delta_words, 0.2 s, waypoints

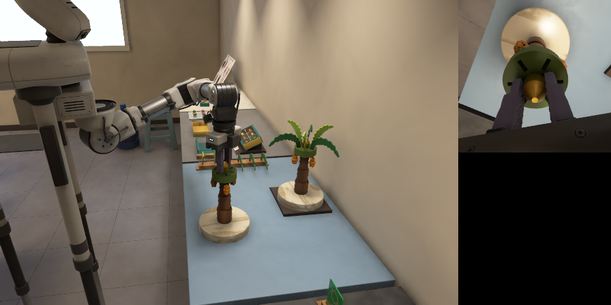R -14 445 875, -1 100 0, 62 1 78, 25. Base. Camera 674, 0 41 91, 100 0 0

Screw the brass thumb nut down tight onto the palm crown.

R right 0 tipaway 0 open 10 B500500500
